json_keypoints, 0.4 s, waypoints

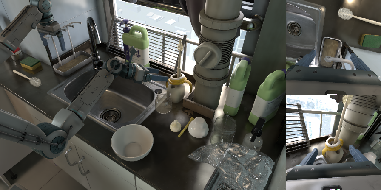R 750 -482 128, 62 -71 -34, -65 -70 28, 98. L 704 77 160, 0 0 -100, 0 100 0, 110. Camera -9 -841 744, 65 39 -66, 48 -88 -4
{"right": {"points": [675.4, -396.8, 168.1, 788.4, -440.1, 111.2, 711.6, -523.3, 144.4]}, "left": {"points": [704.5, 77.3, 280.5, 704.1, 142.5, 160.6, 704.3, 12.5, 160.4]}}

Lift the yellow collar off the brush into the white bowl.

{"right": {"points": [726.8, -447.1, 135.0, 837.4, -496.2, 78.1, 757.4, -575.5, 113.1]}, "left": {"points": [704.4, 77.7, 280.4, 704.2, 142.8, 160.4, 704.3, 12.8, 160.4]}}
